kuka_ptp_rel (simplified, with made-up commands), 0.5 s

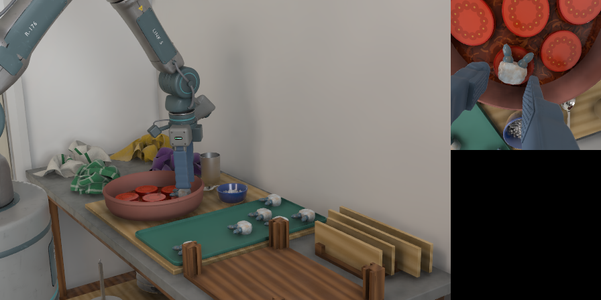R joints -21 39 108 4 29 46, 531 204 83, 5 5 -100, 48 88 7, 44. Torso joints 232. Base. Camera 49 -1374 622, 33 90 -28, 93 -36 -4

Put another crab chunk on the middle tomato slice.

PTP_REL {A1 6.53, A2 4.55, A3 -12.28, A4 -0.85, A5 3.47, A6 -21.97}
GRIP(47.9)
